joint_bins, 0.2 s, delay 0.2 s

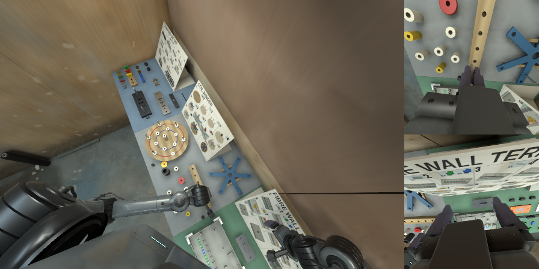R joints 37 77 -80 132 -63 -35 165, 221 -324 227, 0 0 -100, -50 -87 0, 94. L joints -13 16 -53 109 7 -88 98, 202 31 123, 0 -1 -100, 77 -63 0, 9. Torso joints 681. Base. Head 29 68. Camera 210 28 969, 33 18 -93, 48 -88 0

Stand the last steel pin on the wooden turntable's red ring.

128 128 128 128 128 128 128 255 113 117 170 131 117 131 97 0 128 128 128 128 128 128
